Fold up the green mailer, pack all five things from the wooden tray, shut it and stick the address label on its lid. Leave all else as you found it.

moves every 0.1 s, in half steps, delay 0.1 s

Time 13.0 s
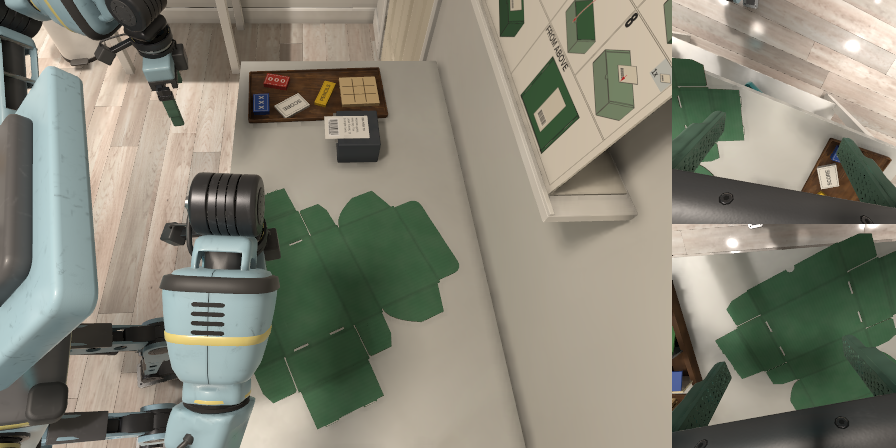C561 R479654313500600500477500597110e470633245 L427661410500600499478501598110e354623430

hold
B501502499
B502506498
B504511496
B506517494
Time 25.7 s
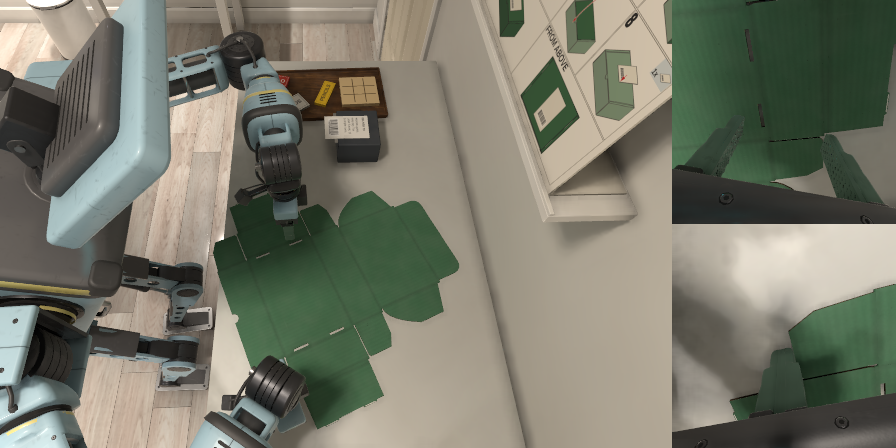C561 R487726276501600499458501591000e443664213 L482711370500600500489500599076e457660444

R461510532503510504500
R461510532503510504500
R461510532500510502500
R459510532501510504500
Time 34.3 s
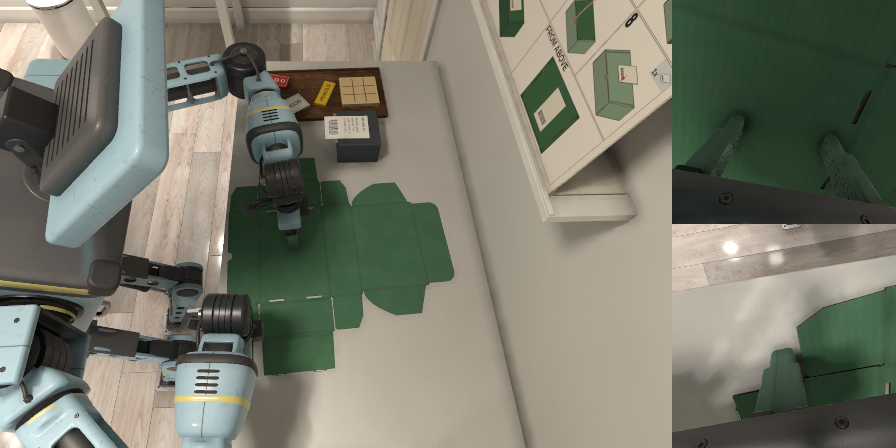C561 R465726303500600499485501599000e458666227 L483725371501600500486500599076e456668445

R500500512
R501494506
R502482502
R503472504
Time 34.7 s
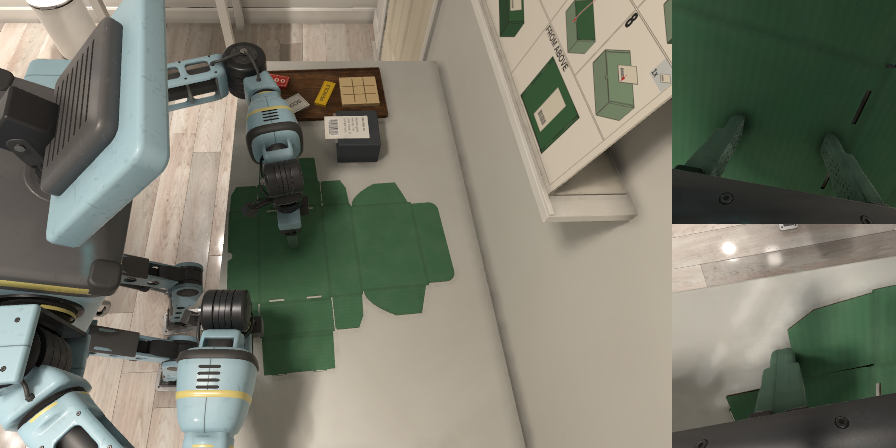C561 R465725304500600499486501599000e459666228 L483725371501600500486500599076e456668445

R502460510
R499452518e513472516
R496450535e524468532
R495454548e531468549
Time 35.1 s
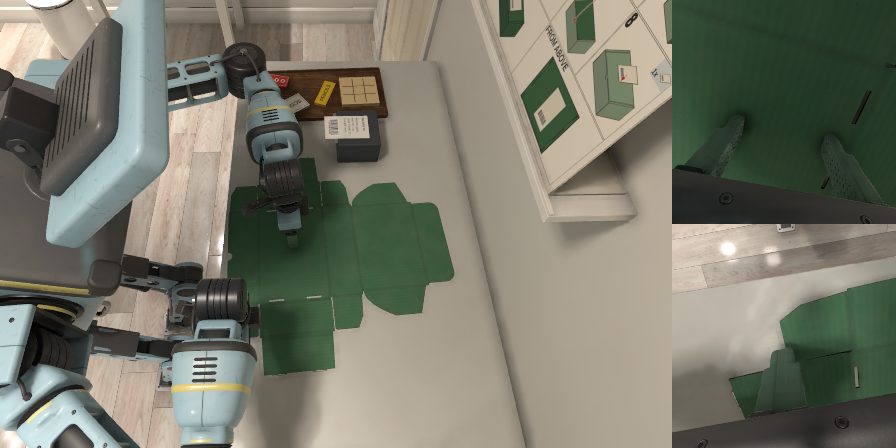C561 R464716307500600500486500599000e461662229 L483725371501600500486500599076e456668445

R493464562
R491478571
R490502577507500503500
R490522577515500503500
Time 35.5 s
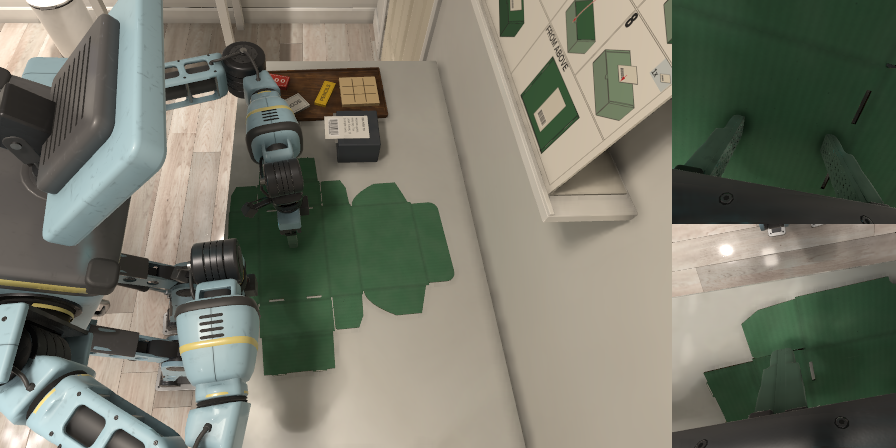C561 R462709321500600500486500599000e469657242 L483725371501600500486500599076e456668445

R493546558515500503500e516532532
R499560537513500502500e507536515
R501556518508500501500
R501542506
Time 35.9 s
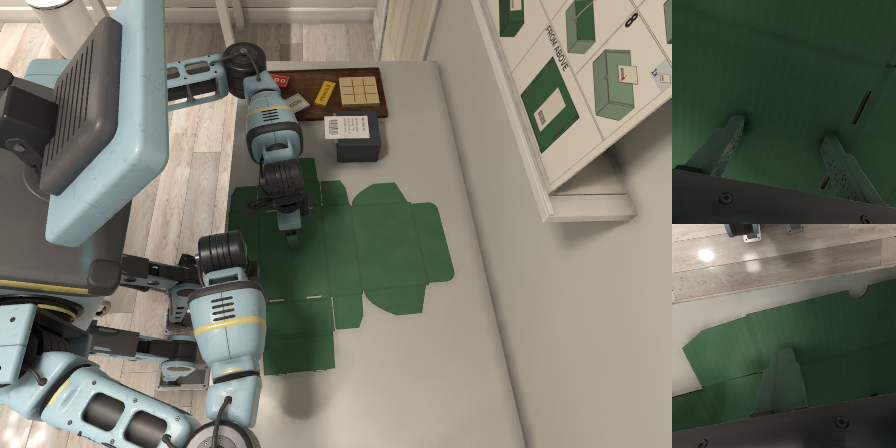C561 R461719333498600509486490599000e473663251 L483725371501600500486500599076e456668445

R500530500500500500500
R502518500
R504508501
hold
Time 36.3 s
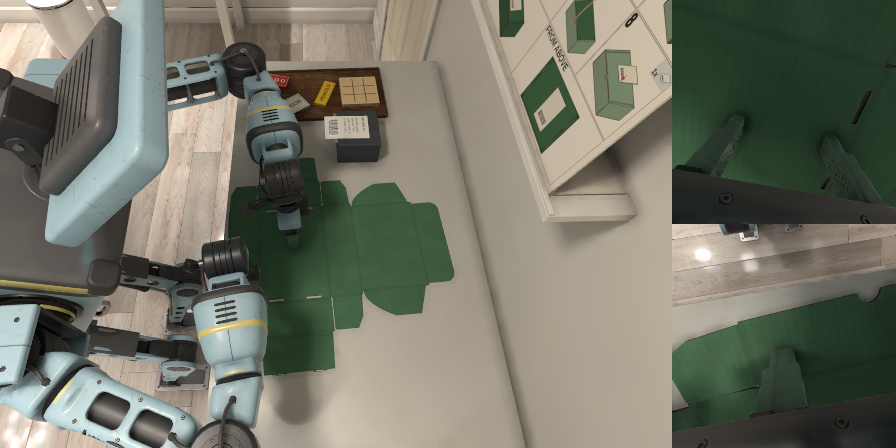C561 R461724333499600510486490598000e473667251 L483725371501600500486500599076e456668445

R502502500
hold
R503500495498500500500
R505488475494500499500
R511474447489500498500
R516468420487500498500
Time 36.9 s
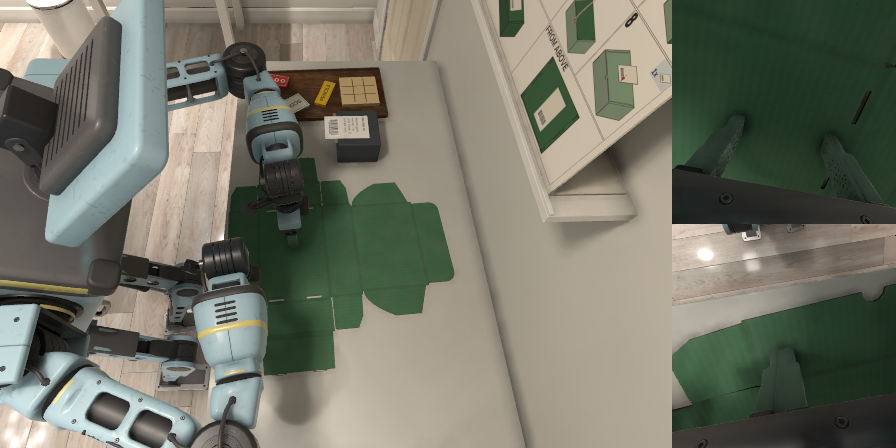C561 R461723331499600508486492599000e473666250 L483725371501600500486500599076e456668445

R519474403487500498500
R519484393e443480403
R519500395e431492401
R514524422
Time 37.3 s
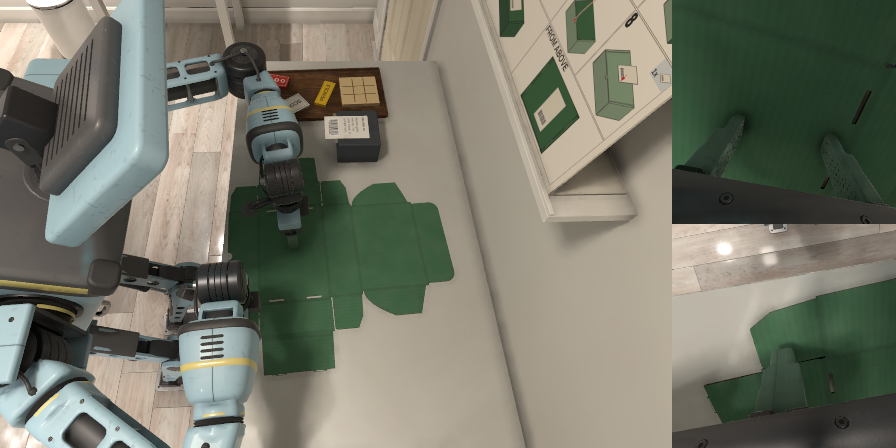C561 R464718311501600501486500599000e464661234 L483725371501600500486500599076e456668445

R510546453
R506550479
R505538493
R503520506
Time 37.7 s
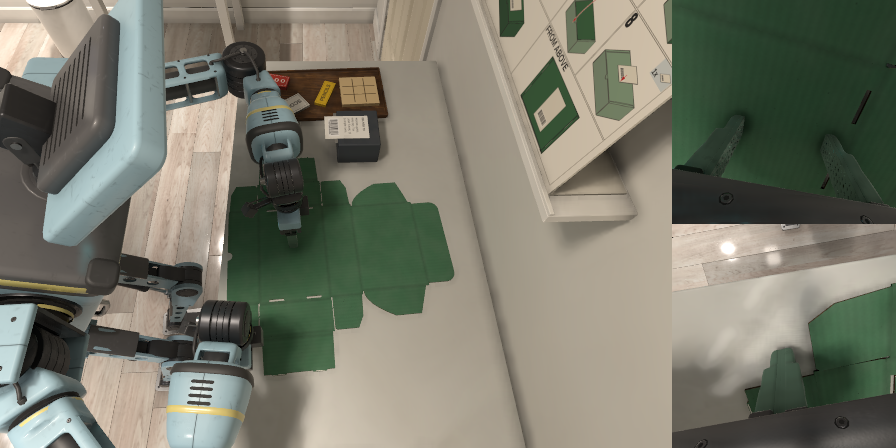C561 R466725299500600500486500599000e455665223 L483725371501600500486500599076e456668445

R500512512
R499512518
R498512525
R499512527
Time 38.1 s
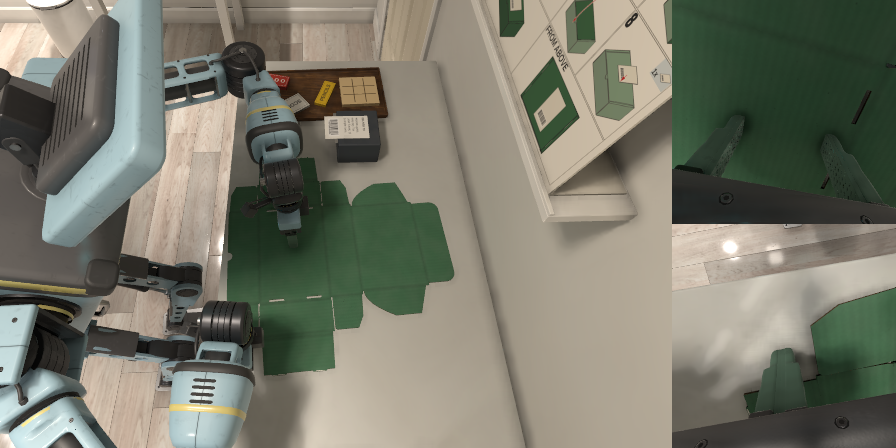C561 R466726300501600499486501599000e456666224 L483725371501600500486500599076e456668445

R498512525
R498510525
R498508525
R499502514
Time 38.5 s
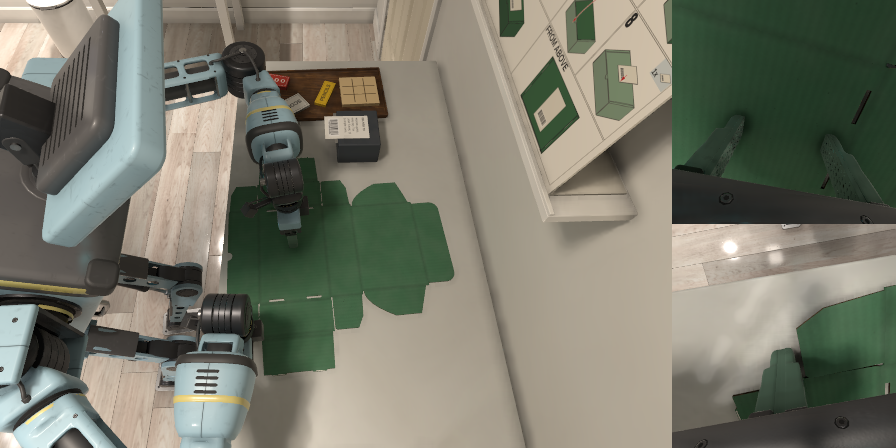C561 R465726303501600499485501599000e458666227 L483725371501600500486500599076e456668445

R501494504
R502482502
R501472504e502478502 L495532497
R500460510
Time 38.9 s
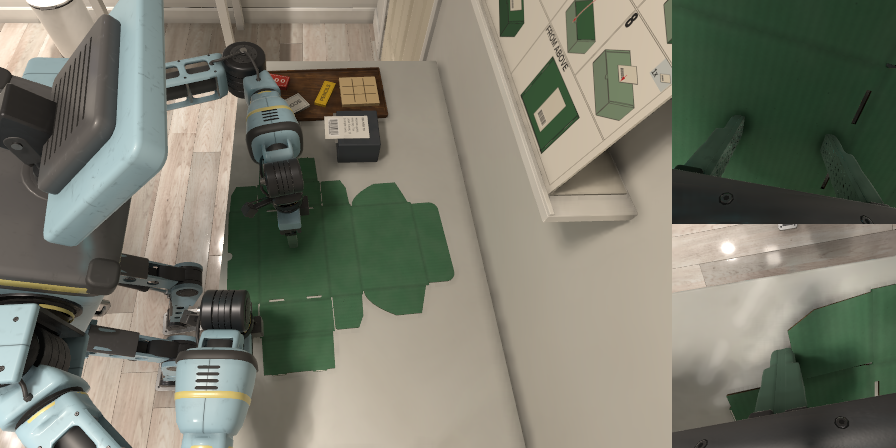C561 R465724305500600500486500599000e459666228 L483725371501600500486500599076e456668445

R499452518
R498450533
R495454548
R492464565
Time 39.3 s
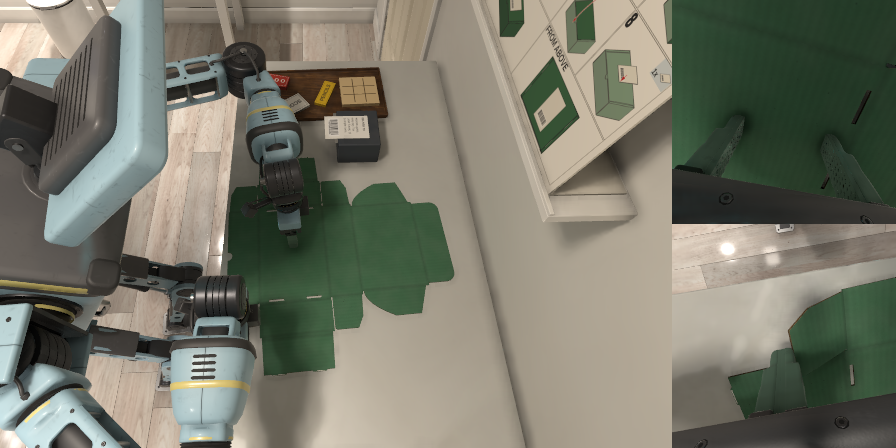C561 R464714308500600500486500599000e462660231 L483725371501600500486500599076e456668445

R490480577
R491504581507500503500e537500570
R490524579513500504500e527510558
R493546560515500503500
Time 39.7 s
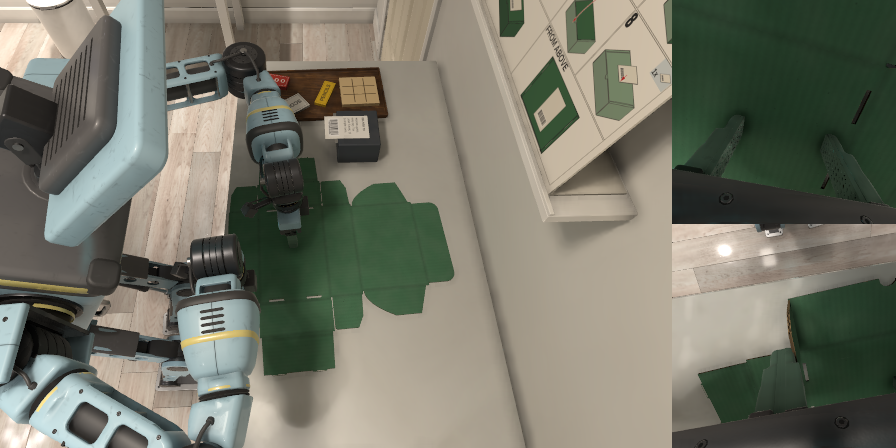C561 R462709321500600500486500599000e471657246 L483725371501600500486500599076e456668444

R497560537513500502500
R501558516508500501500
R501544508
R502530502
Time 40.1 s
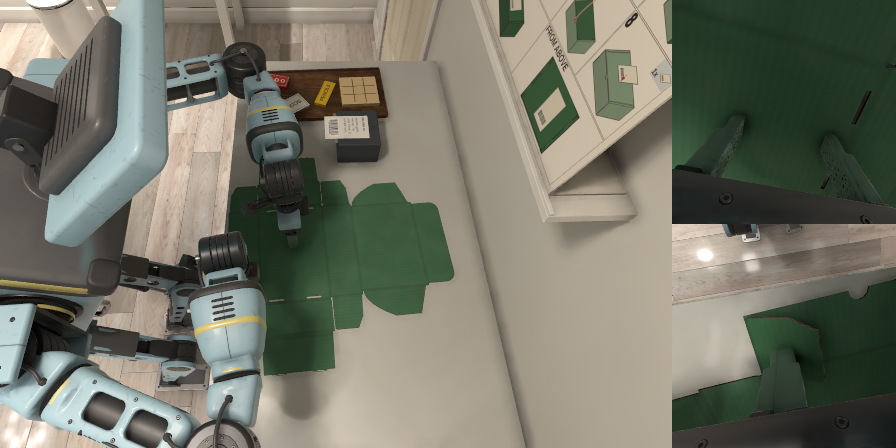C561 R461720333499600510486490599000e473664251 L483725371501600500486500599076e456668445

R502520500
R504510497498500500500
hold
hold
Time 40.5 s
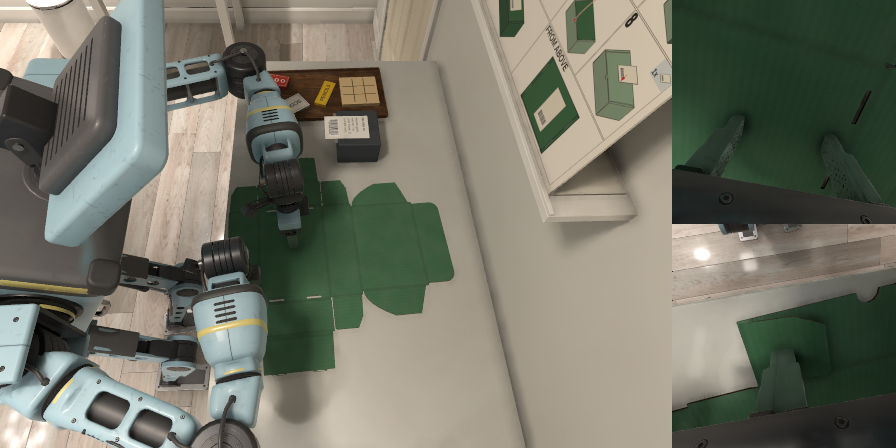C561 R461724333499599510486490598000e473667251 L483725371501600500486500599076e456668445

R522482488504502501500
R544462476506502501500
R566462463500502500500
R579476455487502498500
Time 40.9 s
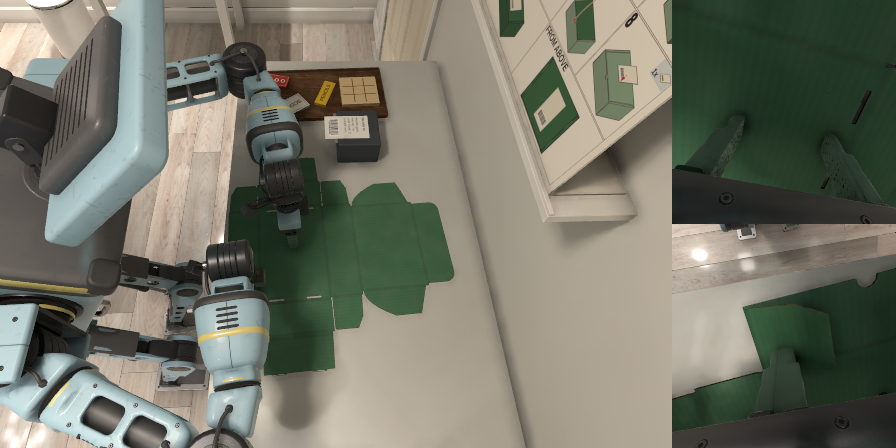C561 R465720331499599512487488598000e471665247 L483725371501600500486500599076e456668445

R587484451484500499500 L495532497500500502500
R589490453486500499500e494480489
R592494459489500498500e497484492
R593498462e497492494
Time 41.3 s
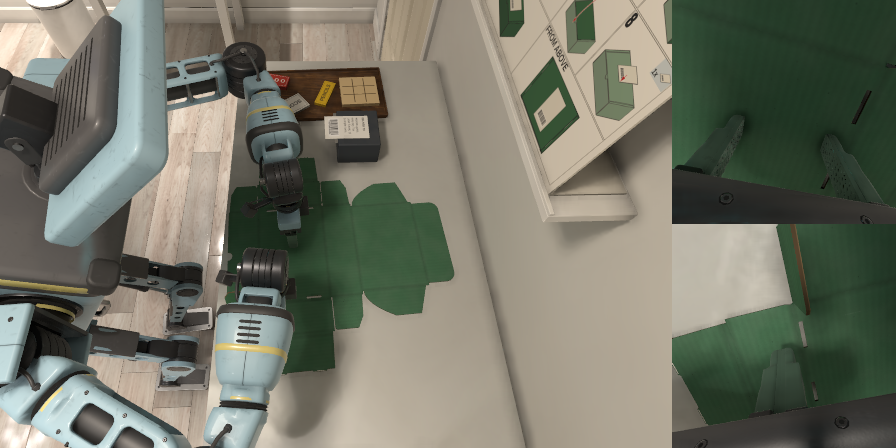C561 R480716322499600504487496599000e469661243 L483725371501600500486500599076e456668445

R593506466
R598506470
R593514473
R591520477
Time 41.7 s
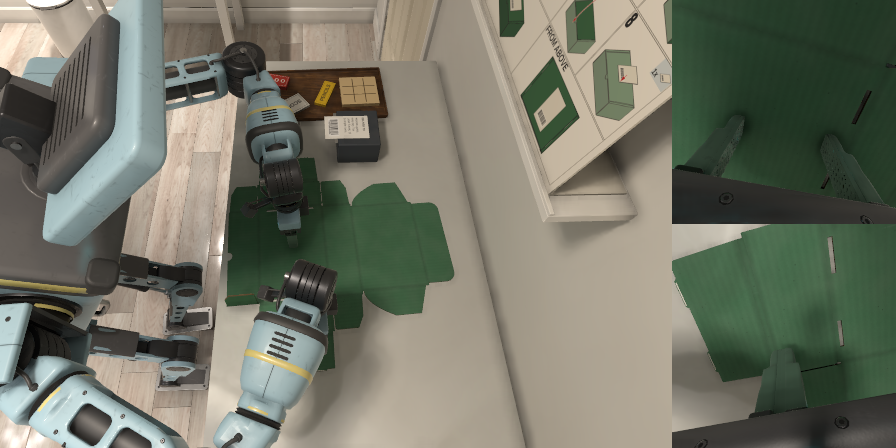C561 R502716313500600501487499599000e469660243 L483725371501600500486500599076e456668445

R573536488
R553550498
R527546503
R511532502
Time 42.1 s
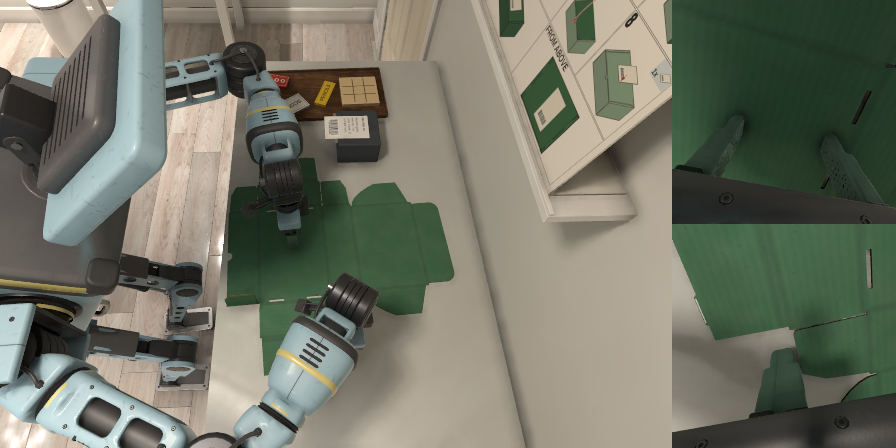C561 R518722309500600500487500599000e472664248 L483725371501600500486500599076e456668444

R501518508
R500508512
R499506518
R499506518
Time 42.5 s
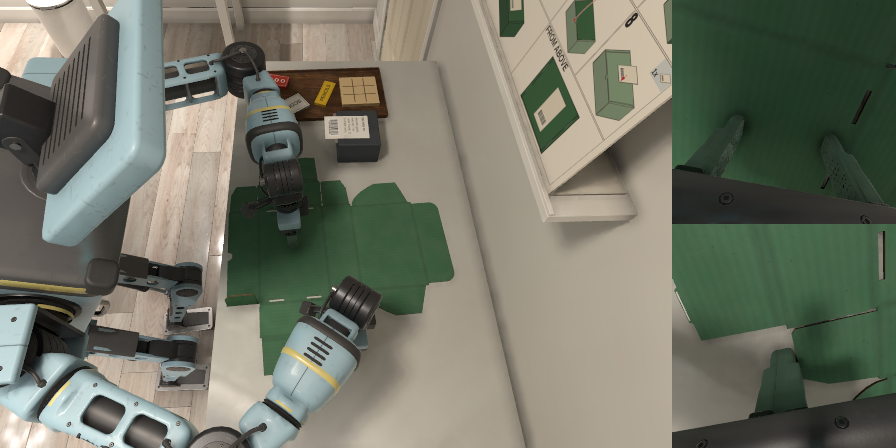C561 R519726310501600500487500599000e472666249 L483725371501600500486500599076e456668445

R500504520
R498502523
R498498523
R498492523504498501500
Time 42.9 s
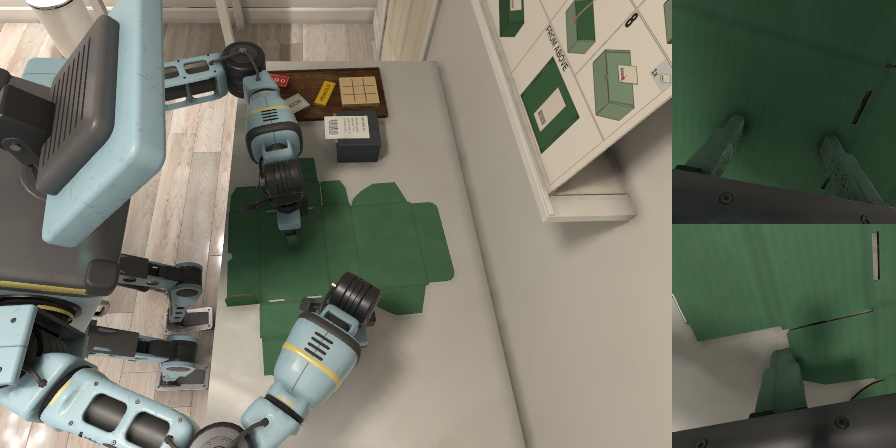C561 R519726311501600498488502599000e473666251 L483725371501600500486500599076e456668445

R496482523
R494472523
R493460530
R493452538
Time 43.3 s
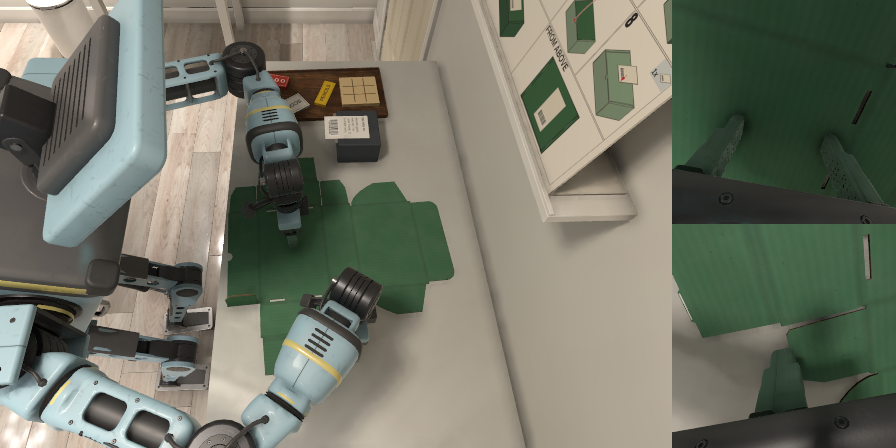C561 R519722312501600498488502599000e473664251 L483725372501600500485500599076e456668445

R489450553e509474525
R487458563e514474540
R486474576
R485490584
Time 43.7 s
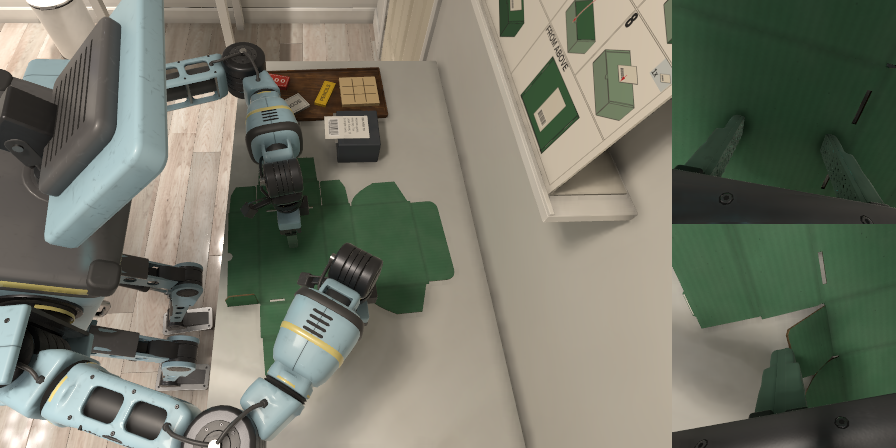C561 R518710320501600499488501599000e475658256 L483725372501600500485500599076e456668445

R485514586509498502500
R486536580513498506500
R490560557513500506500
R495564540513500502500
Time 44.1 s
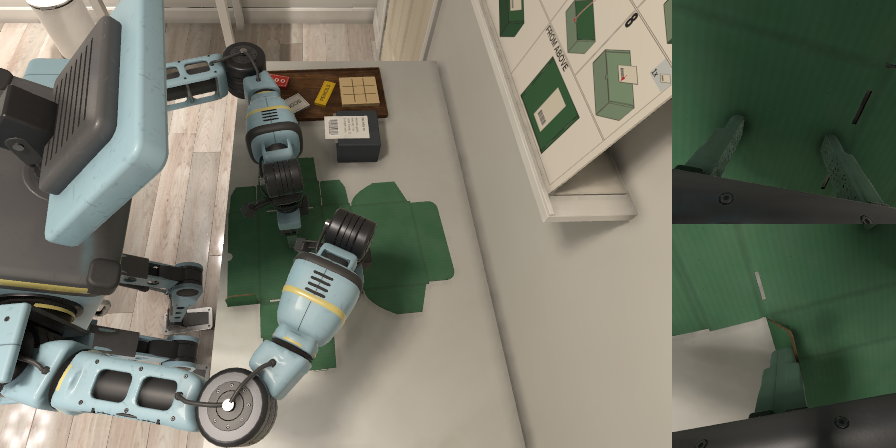C561 R515711337500600504487496599000e478659268 L483725372501600500485500599076e456668445

R498558521508500501500
R501544508
R504530501
R502520500498500500500
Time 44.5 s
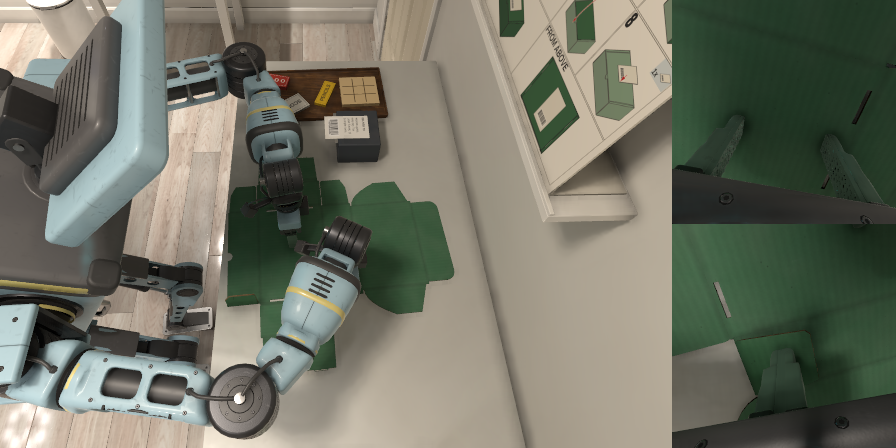C561 R514722343499599510488490599000e478666269 L483725372501600500485500599076e456668445

R502510500
hold
hold
R495490485504498501500
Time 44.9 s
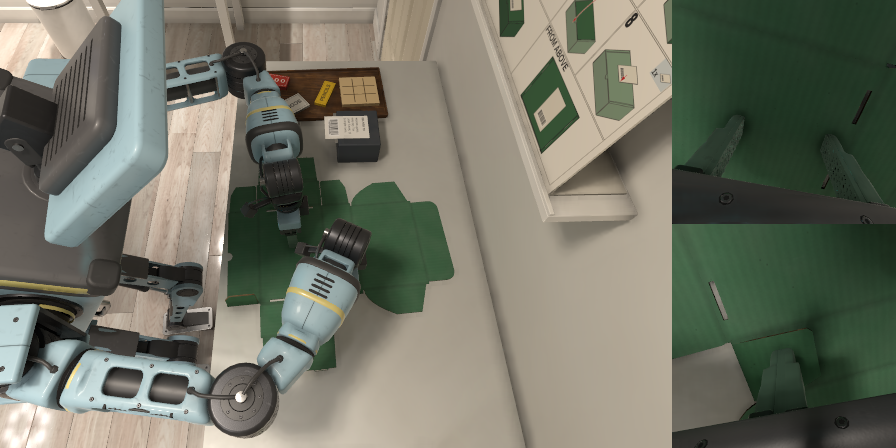C561 R514724343499600510488490599000e478667270 L483725372501600500485500599076e456668445

R483474473
R456470480498500500500
R425480500487500498500e498474488
R412494516483500497500e502476510
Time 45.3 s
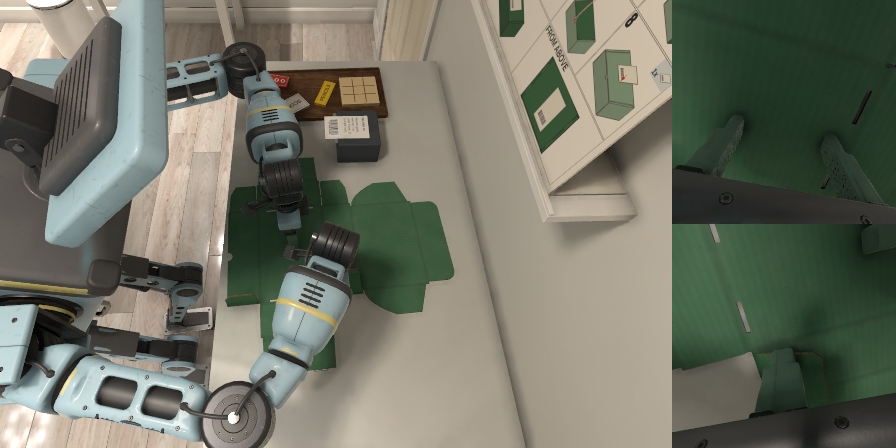C561 R509719339499599511487489599000e477665264 L483725372501600500485500599076e456668445

R413506526484500499540e505486529 L495528497
R429522532490500500540 L494508501
R447532534496500501540 L496484511500502502460
R469534522498500502540 L508466541500502500460
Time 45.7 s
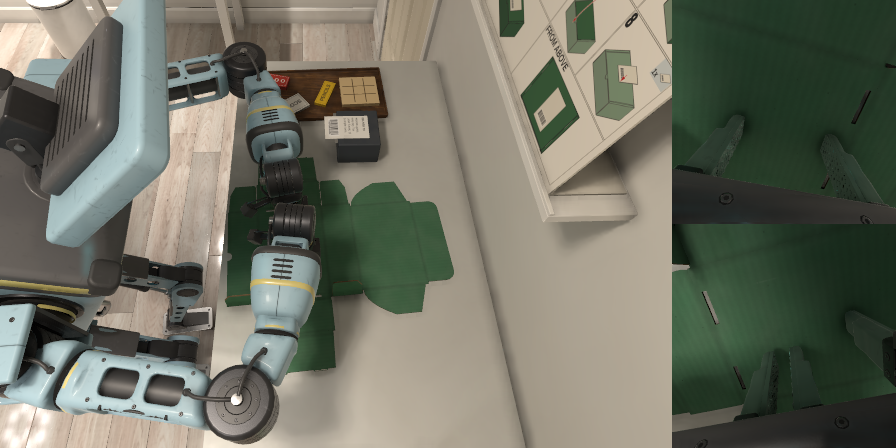C561 R490721345501600500487500599021e478662268 L482725372500600501486499599076e456668445

R486532511500500502540 L523456571498502498460
R498526502500500500534 L531468592500500500460
R502522500 L536478597500500502460
R501524496 L538484597500500502468
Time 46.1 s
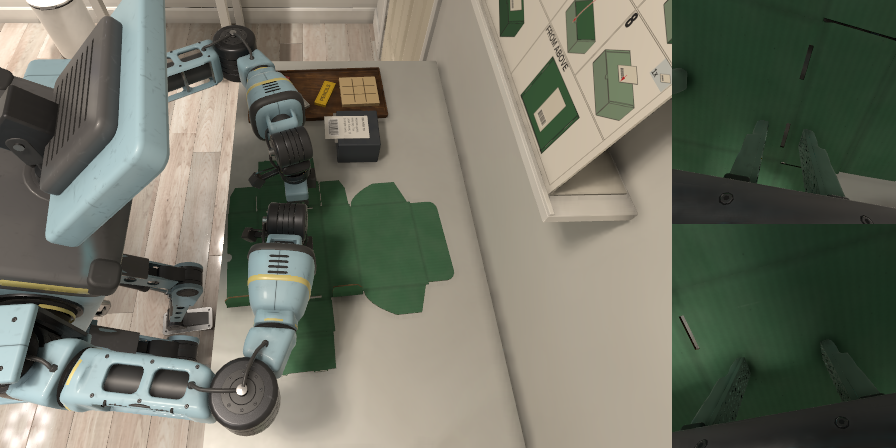C561 R487725348500600500487500599075e478665271 L488718388501600500486500599025e451665454

R503524493 L540490594
L548502593
L553516586e481498520
L547538558
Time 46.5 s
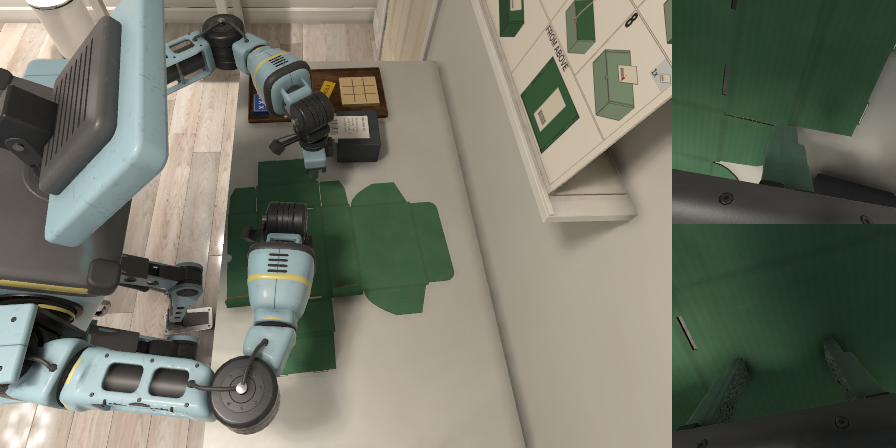C561 R487725348501600500487500599075e478665272 L497716408500600499487501599000e444664463

L538552532502500500500
L522550510
L510534500
L503518493
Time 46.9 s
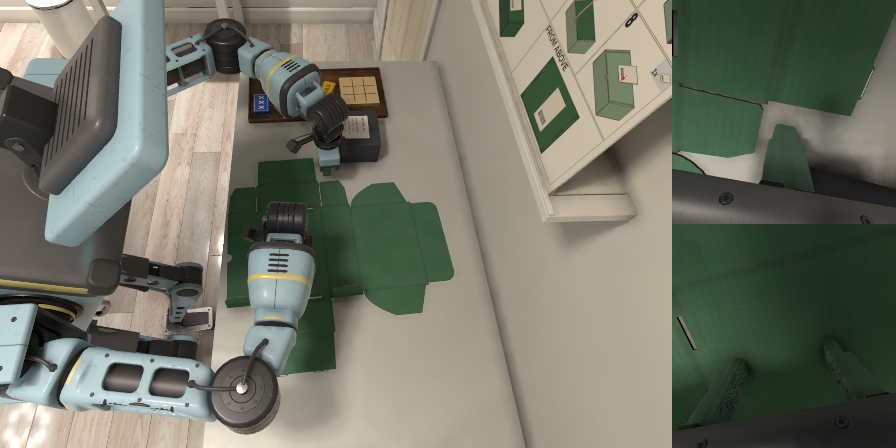C561 R487725348500600500487500599075e478665272 L504726414500600500487500599000e443667463

L504508487
L505508483
L504508479
L504508479
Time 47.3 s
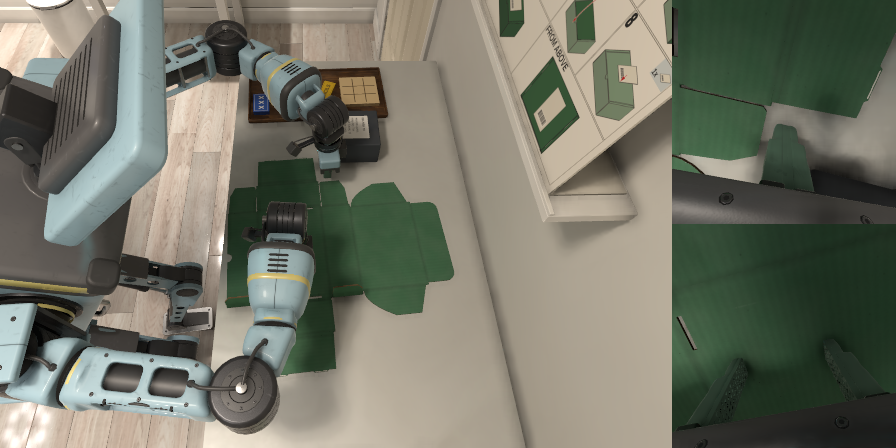C561 R487725348501600500487500599075e478665272 L504726413500600501486499599000e444667462

L504506479
L503500483
L502494487
L502482491
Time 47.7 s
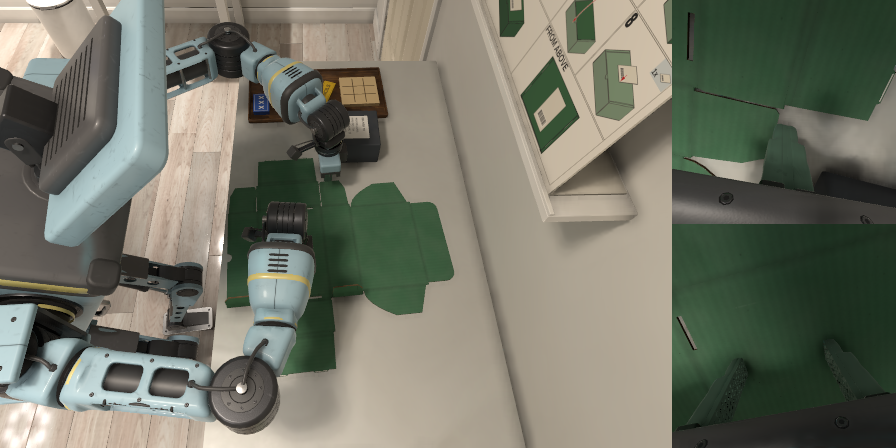C561 R487725348500600500487500599075e478665272 L504726410500600501487499599000e446667461

L502470489
L503460483
L503450475
L507448460
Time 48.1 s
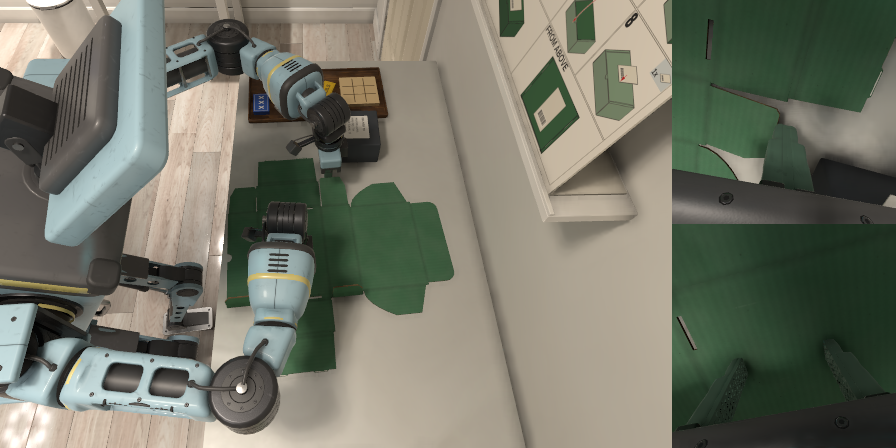C561 R487725348500600500487500599075e478665271 L504719409500600501486499599000e446665460

L508454446
L512466431
L513482418
L514508412492500499500
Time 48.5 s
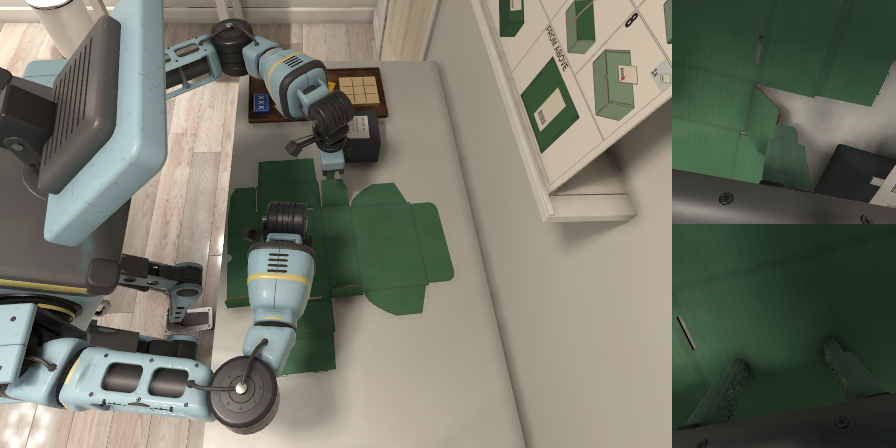C561 R487725348501600500487500599076e478665271 L506708398500600501486499599000e451660454

L515534416486500499500
L513564441486500499500e514532477
L509566460487502498500
L504556479
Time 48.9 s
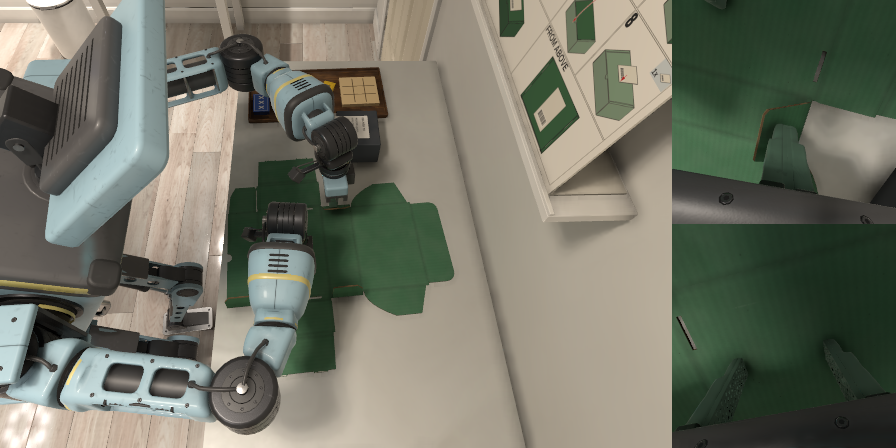C561 R487725348500600500487500599076e478665272 L508716383501600492486508599000e456663446

L502546491
L504530499
L502520502
hold
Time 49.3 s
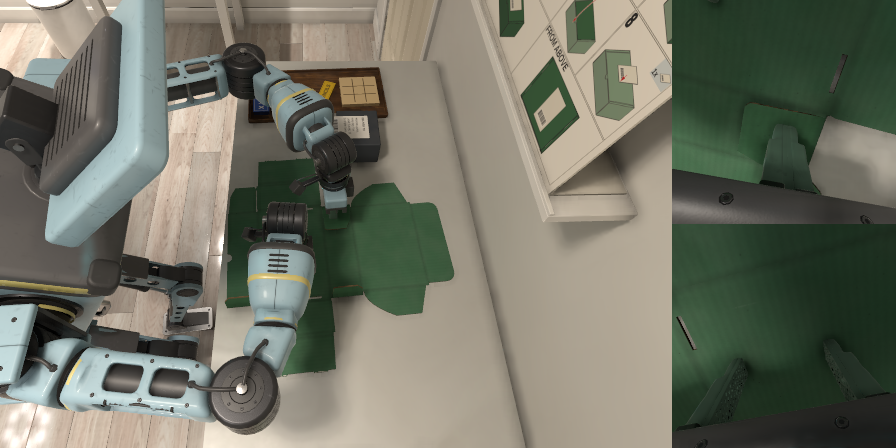C561 R487725348500600500487500599076e478665272 L508724381501599490487510599000e456668445

L502506500502500500500
hold
hold
L484482513496500501500
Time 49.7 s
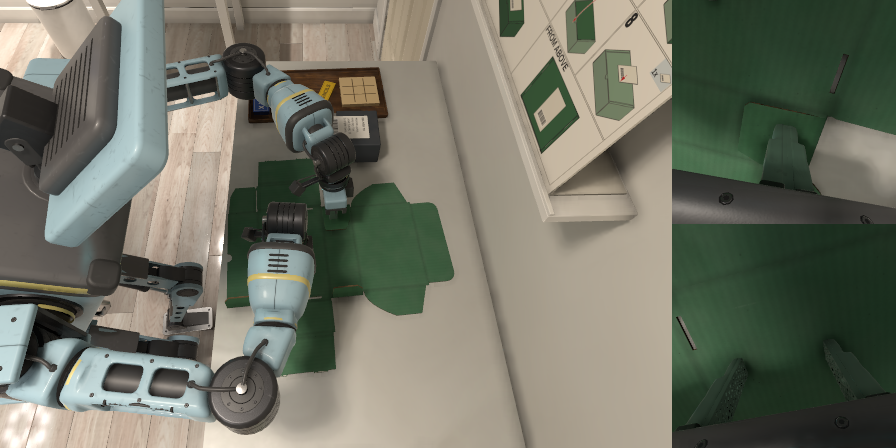C561 R487725348501600500487500599076e478665272 L508724381502600490487510599000e456669445

L464462525492502499500
L442462539500502500500
L425476544513500502500
L417486546517500503500
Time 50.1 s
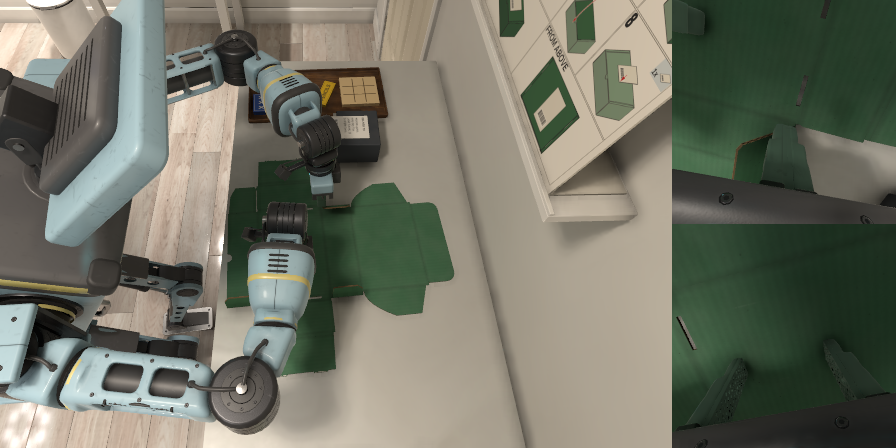C561 R487725348500600500487500599076e478665271 L498718388502599490488510599000e451667453

L415490546515500505500
L412494543511500504500e458486546
L411500537507500503500e452490550
L410504533e448496548
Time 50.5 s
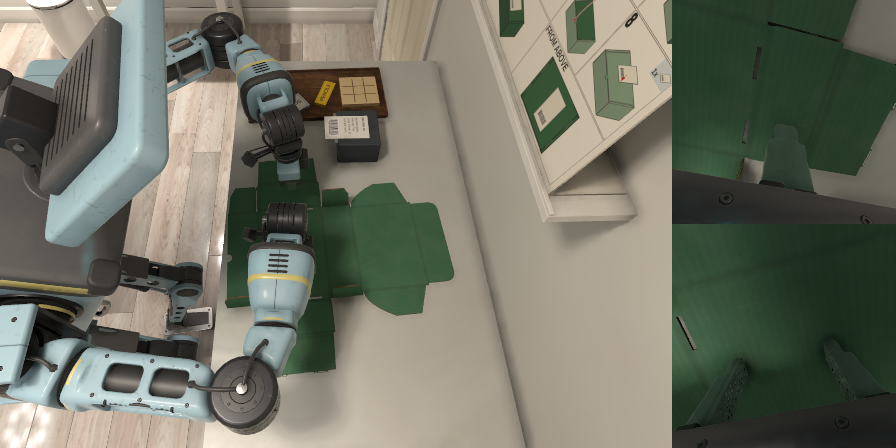C561 R487725348500600500487500599076e478665271 L479715397501600499488501599000e443663464

L410508529
L407512527
L413520524
L431534513
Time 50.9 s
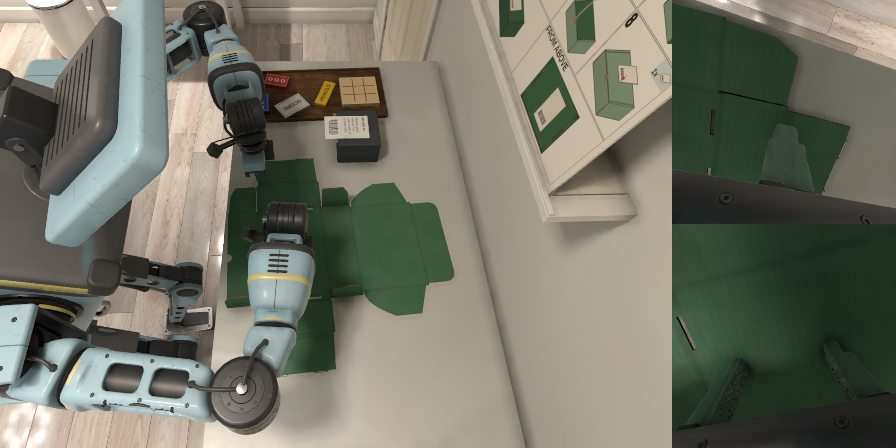C561 R487725348500600500487500599076e478665271 L460717404501600500488500599000e431664474

L454548502
L477544498
L493532497
L503518493
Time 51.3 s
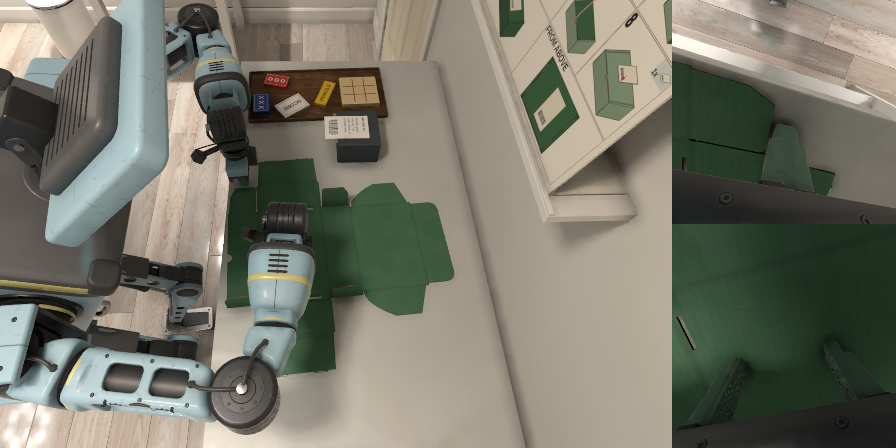C561 R487725348500600500487500599076e478665271 L451725405500600500488500599000e425668478

L504512487
L505512483e518502487
L506510477e518502488
L506510477e518504487
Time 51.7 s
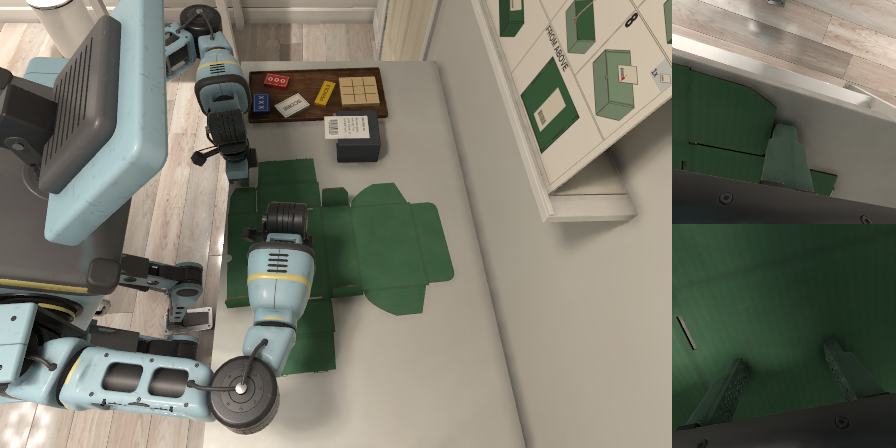C561 R487725348501600500487500599076e478665271 L451726404500600501488499599000e426668477

L506508477e516504489
L506502477
L506496479
L507484484
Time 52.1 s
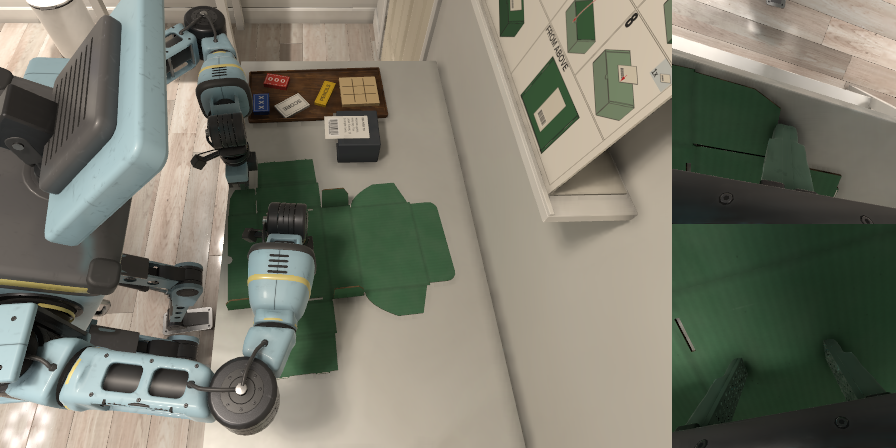C561 R487725348500600500487500599076e478665271 L451726402499600501488499599000e429668475

R502502500500500500500 L503502506502500500500
hold
hold
hold
